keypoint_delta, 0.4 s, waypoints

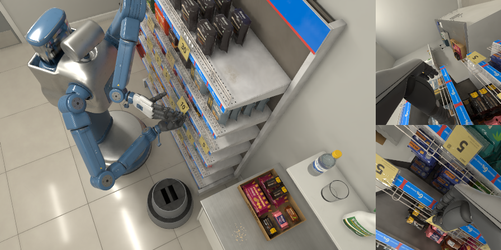R 31 1565 882, 49 -84 24, 76 55 36, 0, tips 21 55 177, 33 73 178, 9 74 178, -13 57 85, -30 57 77. L -49 1299 789, 91 20 38, -39 5 92, 136, tips 21 16 175, 30 -148 177, 6 -149 178, -18 -150 173, -40 -147 146. Camera 2550, 4 89 46, 100 -4 0

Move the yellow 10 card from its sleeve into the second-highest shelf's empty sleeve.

R496498500t500498500i500503500m500502500r500500502l500500502 L500500500
